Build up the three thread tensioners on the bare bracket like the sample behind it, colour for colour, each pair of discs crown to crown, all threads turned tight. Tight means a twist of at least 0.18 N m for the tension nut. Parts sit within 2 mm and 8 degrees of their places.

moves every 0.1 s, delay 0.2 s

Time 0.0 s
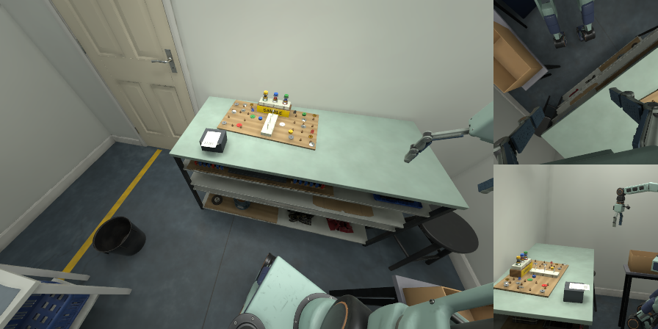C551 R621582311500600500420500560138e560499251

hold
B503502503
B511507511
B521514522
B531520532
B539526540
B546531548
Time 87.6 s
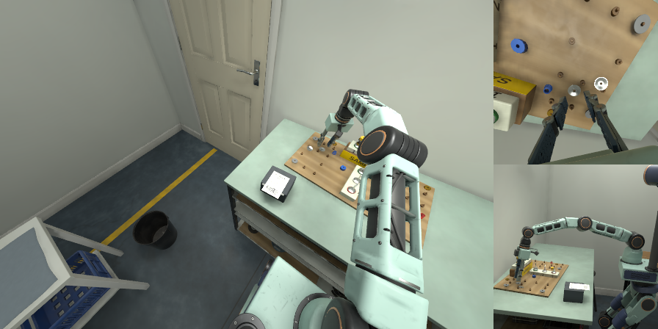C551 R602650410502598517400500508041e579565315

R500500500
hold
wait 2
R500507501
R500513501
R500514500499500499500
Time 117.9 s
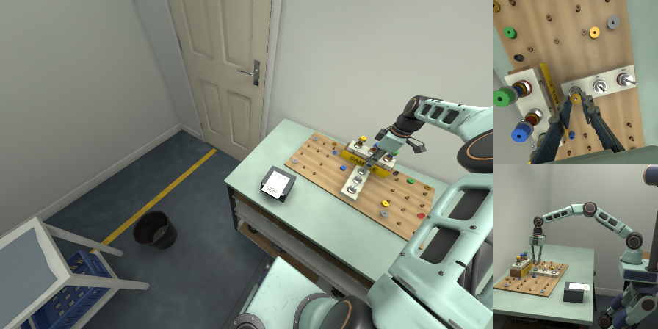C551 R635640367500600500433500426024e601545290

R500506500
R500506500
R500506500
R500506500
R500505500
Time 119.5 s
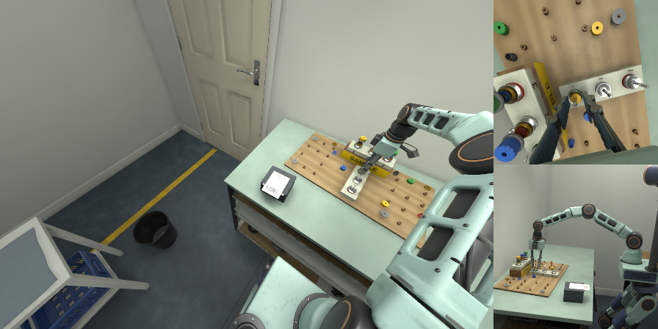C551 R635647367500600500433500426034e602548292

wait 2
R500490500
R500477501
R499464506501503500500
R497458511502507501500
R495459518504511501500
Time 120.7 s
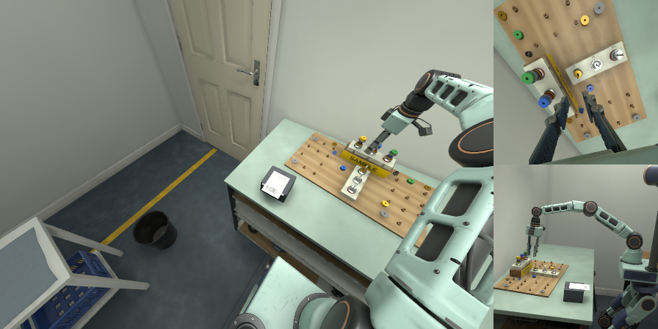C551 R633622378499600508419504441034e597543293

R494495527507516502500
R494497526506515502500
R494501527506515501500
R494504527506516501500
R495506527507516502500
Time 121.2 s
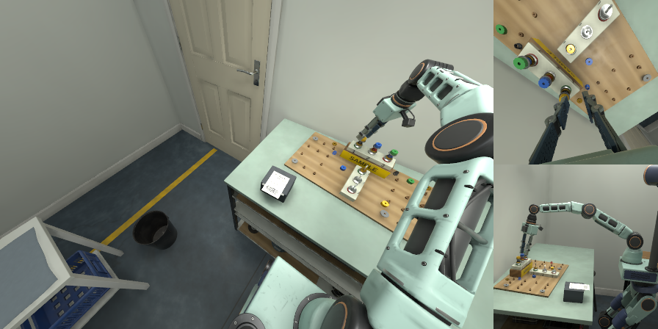C551 R629618392499598520405505469034e593547299

R495510527507515502500
R494513527507515501500
R494517526506516501500
R494525527506516502500
R495532526506515502500
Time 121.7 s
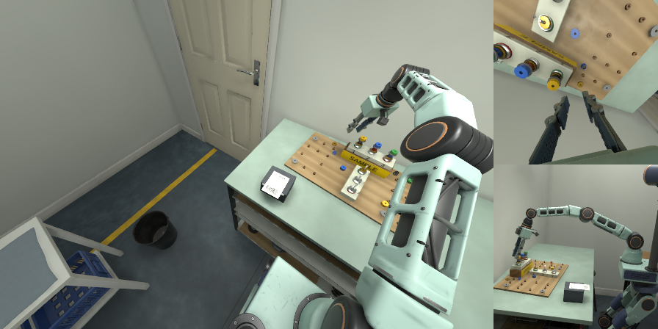C551 R626623407504595532400504499034e589552304

R495539521505512501500
R497542515504509500500
R499538508503505500500
R500528503
R500515500
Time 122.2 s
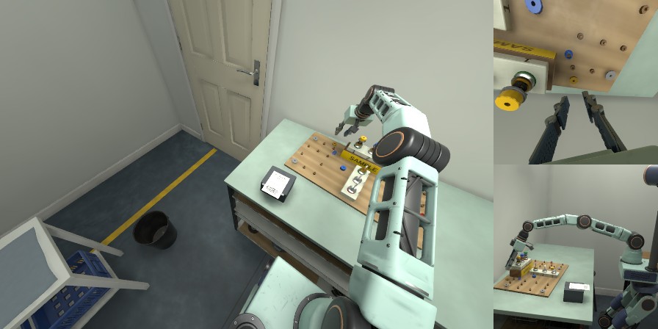C551 R623641419510592538403500525034e585565311

R500507500
hold
hold
hold
hold
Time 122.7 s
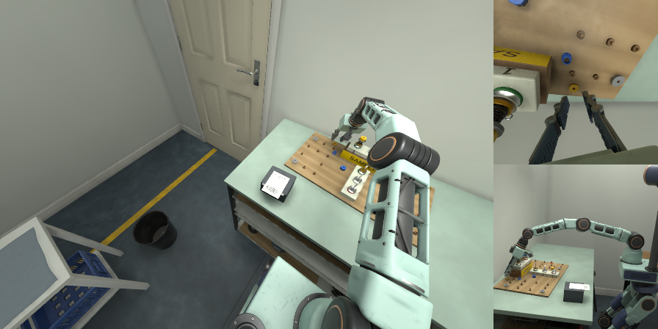C551 R623649420511591540403500526034e585568312

hold
R500501500
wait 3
R499507500
R499513499499500499500
R499514499
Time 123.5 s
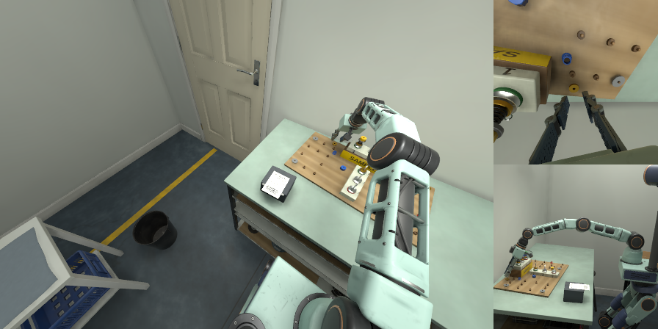C551 R623650420511591540403500526034e586568312

R500509500
R500506500
R500504500
hold
hold
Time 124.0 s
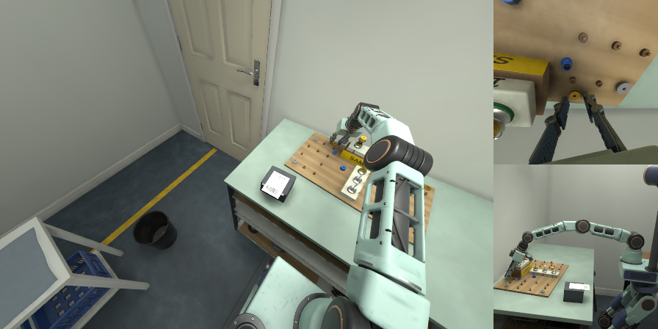C551 R622655420511591539403501525034e585571313

hold
R501500500500501500483
hold
hold
hold
hold
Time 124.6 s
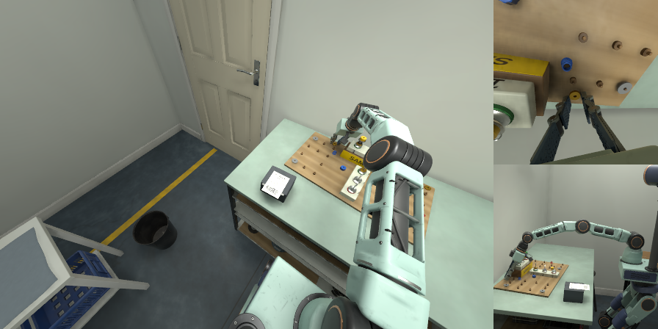C551 R623656420512591539404501526024e585571313

hold
hold
R500500500500500500504
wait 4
R500489500
R500476500
R500460498
R500452496500499500500
R500451486e506460483
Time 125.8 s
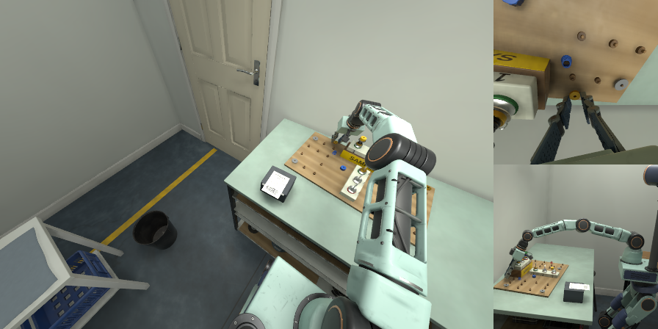C551 R623651420512591539404501526024e585568312

R500456475500498501500e509451474
R501464464500498501500e508446466
R501473456500497501500e507448462
R501483451499497501500e505454459
R501490448499497501500
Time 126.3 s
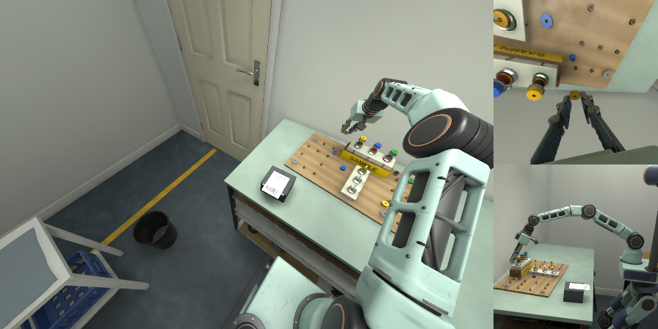C551 R623627409511591540403501524024e587544301

R501497448499497501500
R501502448499497501500
R501507448499497501500
R502511448499497500500
R502516451500497500500
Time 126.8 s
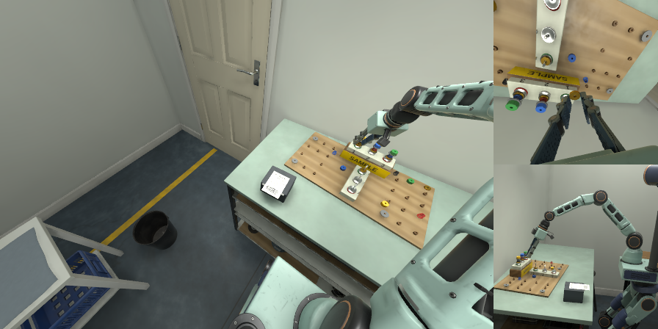C551 R624622381508591540402500519024e590523279

R501521455500497501500
R501523467499498501500
R500520482
R500514493
R501507498
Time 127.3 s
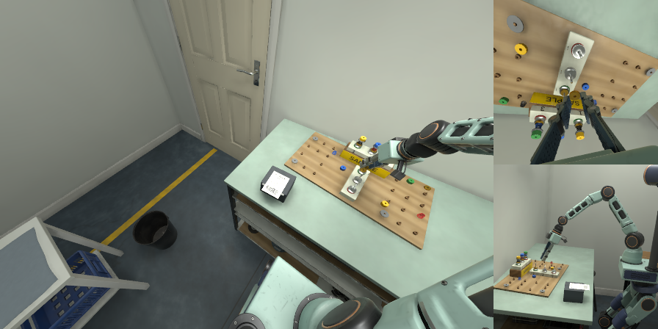C551 R625632357506591541401500514024e592516264

hold
hold
hold
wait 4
R499501499
R499503498
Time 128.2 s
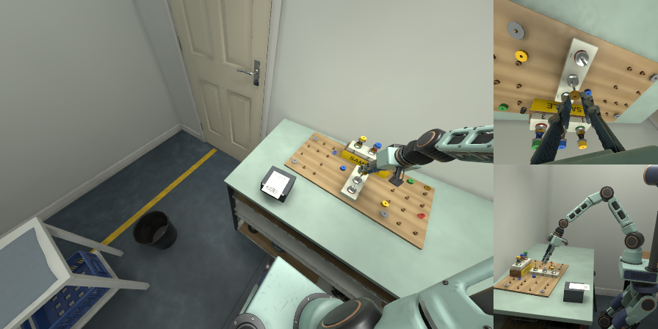C551 R625636355505591540401500514024e594517264

R499505498
R500506499
R500506500
R500505500500499499500
R500505500
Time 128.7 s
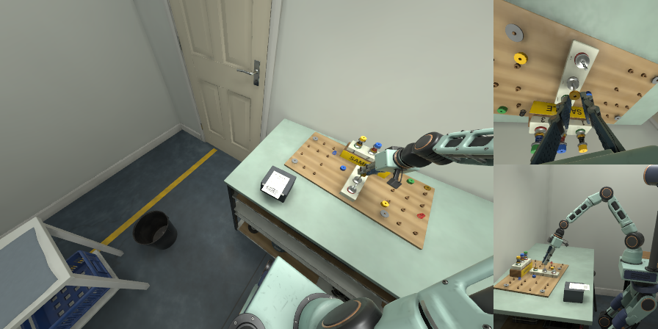C551 R624638354505591540401500514024e594518264

R500505500
R500506500
R500506500
R500506500
R500506500
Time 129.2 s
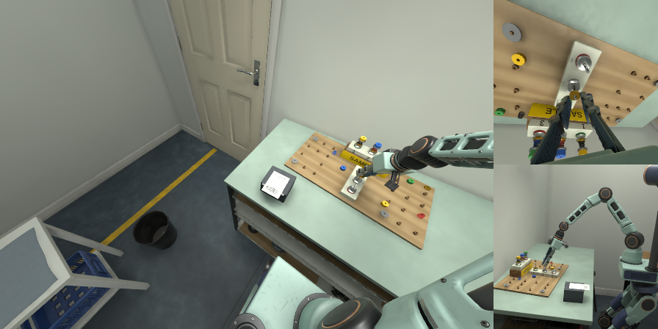C551 R624641354506591540401501513024e595519265

R499505500
R500505500
R500506500
R500506500
R500505500
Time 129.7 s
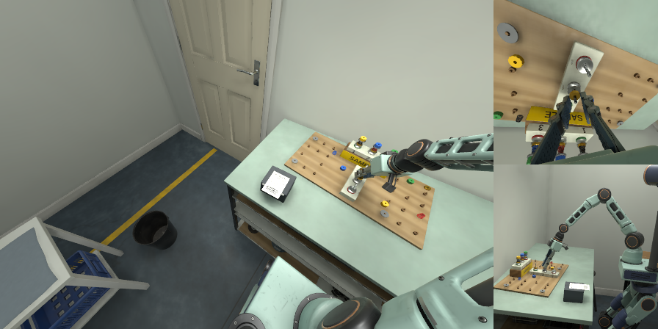C551 R624644354506591540401501513024e596521267

R500505499
hold
R500501500
hold
hold
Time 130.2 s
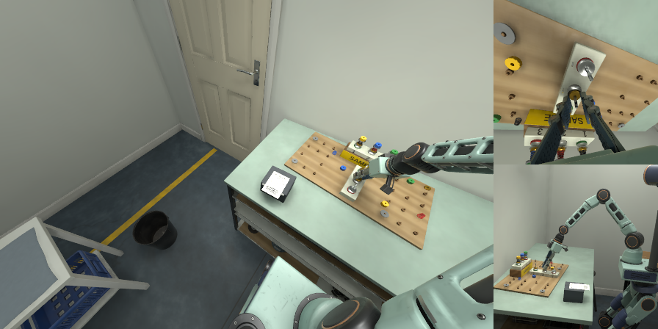C551 R624646354506591540401501513024e597522268

R500500500500500500510
hold
hold
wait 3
R500489500
R502478500500501500500
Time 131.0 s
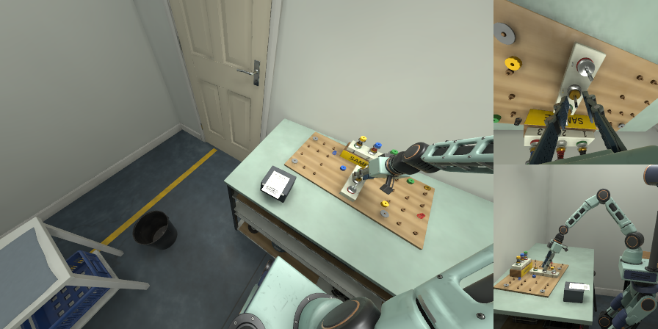C551 R624646354506591540401501513034e597522268

R510469499500502500500
R520466499499504501500
R533474498499507501500
R543485498500509500500
R548496497500510500500
